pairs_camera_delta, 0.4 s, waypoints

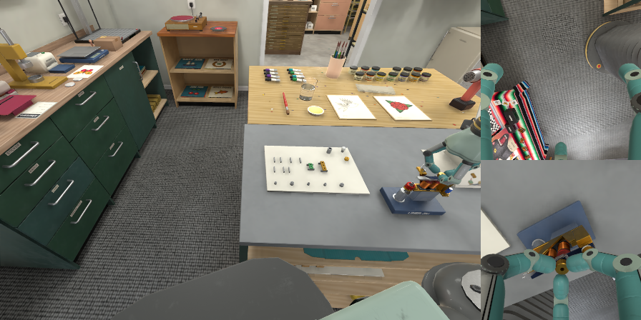R 552 44 565, 1 70 71, 51 61 -61, 15, tips 0 -15 132, 14 7 133, -13 8 132. L -519 62 174, 0 71 71, 95 -22 22, 142, tips 0 82 147, 71 -41 147, -71 -41 147. Base. Head -18 45. Camera 565, 0 -71 -71

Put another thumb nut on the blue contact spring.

R: position x=+1 y=-1 z=-2 rotation rx=+3.9 ry=-0.4 rz=+0.4 grip=+1 thumb thumb_x=+0 thumb_y=+0 thumb_z=+0 index index_x=+0 index_y=+0 index_z=+0 middle middle_x=+0 middle_y=+0 middle_z=+0 | L: position x=+0 y=+0 z=+0 rotation rx=+0.1 ry=+0.0 rz=+0.0 | base forward=+0 left=+0 turn_left=+0.0 | head pan=+0.1 tilt=+0.0
